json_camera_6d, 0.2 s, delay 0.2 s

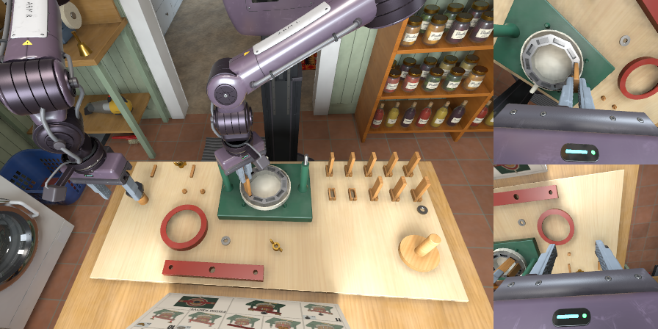R -283 66 602, 11 60 79, -99 -2 15, 65. L -4 31 706, 11 60 79, -85 47 -24, 8. Base. Camera 728, -11 -60 -79
{"right": {"position": [-0.283, 0.066, 0.602], "rotation": [-0.111, 0.798, -0.592, -0.988, -0.023, 0.154], "gripper": 0.065}, "left": {"position": [-0.004, 0.031, 0.706], "rotation": [0.516, 0.646, -0.563, -0.850, 0.469, -0.240], "gripper": 0.008}, "base": [0.000, 0.000, 0.000]}

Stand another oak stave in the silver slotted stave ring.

{"right": {"position": [-0.282, 0.066, 0.601], "rotation": [-0.111, 0.799, -0.592, -0.988, -0.023, 0.153], "gripper": 0.065}, "left": {"position": [-0.003, 0.035, 0.712], "rotation": [0.515, 0.647, -0.562, -0.850, 0.469, -0.240], "gripper": 0.000}, "base": [0.000, 0.000, 0.000]}
